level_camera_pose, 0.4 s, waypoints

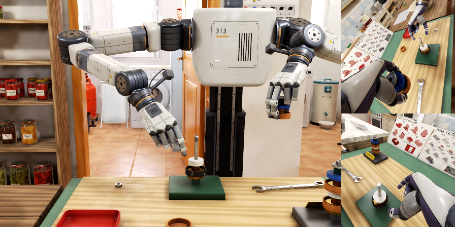R 20 279 916, 39 91 15, 37 0 -93, 38, tips 15 11 124, 15 83 125, 7 43 74, -10 40 67, -21 39 59. L 300 187 955, -1 100 0, 69 0 72, 51, tips 14 -13 125, 24 -79 126, 6 -79 126, -10 -43 56, -22 -42 51. Base. Camera 423, 0 20 98, 100 0 0
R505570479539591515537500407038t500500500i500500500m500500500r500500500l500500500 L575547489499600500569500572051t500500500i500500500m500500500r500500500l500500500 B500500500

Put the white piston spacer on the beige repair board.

R513570482540591515536500407038l501500499 L578547489500600500569500572036t502481497i499509499m500509498
